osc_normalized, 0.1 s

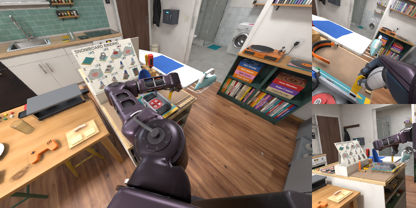R 77 -647 165, 29 -22 -93, -59 -80 0, 0, tips 13 32 105, 20 46 105, 5 44 106, -8 36 47, -18 35 43. Base. Head -78 46. Camera 66 -82 612, 14 -68 -72, -98 -20 0

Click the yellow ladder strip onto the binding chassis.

[-0.001, 0.003, -0.037, -0.003, 0.016, 0.026, 1.00, 0.000, 0.000, 0.000, 0.000, 0.000, 0.000, 0.000, 0.000, 0.000, 0.000, 0.000, 0.000, 0.000, 0.000, 0.000, 0.000, 0.000, 0.000, 0.000, 0.000]
